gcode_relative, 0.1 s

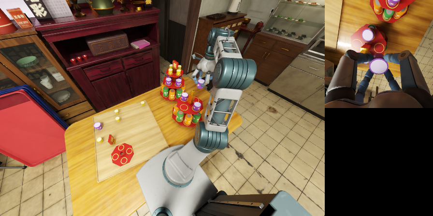R 384 -402 1088, 0 0 -100, -47 -88 -1, 46, tips 0 -32 156, 32 0 157, 0 33 157, -32 0 157. Base. Camera 6 124 1545, 54 -32 -78, -51 -86 0

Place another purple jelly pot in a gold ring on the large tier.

G91 G1 X-0.1 Y-0.6 Z-21.8 A-0.4 B0.2 C-1.0 S31.2
